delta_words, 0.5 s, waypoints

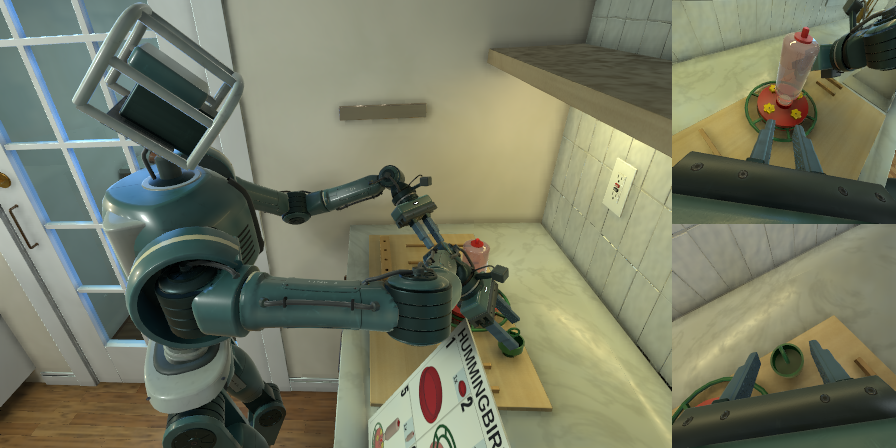R 331 609 576, 67 67 -30, -41 0 -91, 68. L 222 545 828, 45 58 -68, -84 0 -55, 26. Base. Camera 687, -3 50 87, 100 6 0

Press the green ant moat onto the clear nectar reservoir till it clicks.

R right 6 down 29 near 4 tipleft 1 L right 0 open 40 B500500500
